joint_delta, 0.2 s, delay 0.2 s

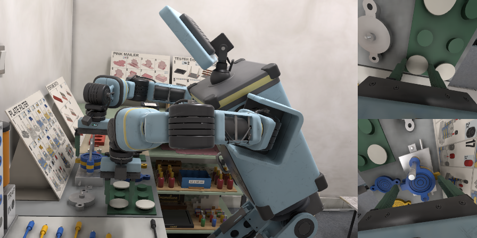R joints 126 12 -90 81 -87 92 -19, 548 -18 92, 0 0 -100, 100 -5 0, 101. L joints 136 47 -113 117 -87 75 -22, 457 213 29, 0 0 -100, -100 0 0, 55. Torso joints 335. Base. Camera 467 1206 484, -16 -97 -20, -99 14 9

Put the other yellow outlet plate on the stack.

R518549495563517500688500 L500500500500500500500496 B500500500
